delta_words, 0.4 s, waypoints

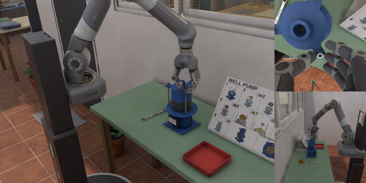R 192 622 1235, 0 100 0, 90 0 -44, 19, tips 0 -21 176, 30 19 178, 0 20 179, -30 19 178. Camera 891, -4 45 89, 100 8 0

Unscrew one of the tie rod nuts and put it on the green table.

R down 7 cw 41 close 1t500500500m500500500r500499500
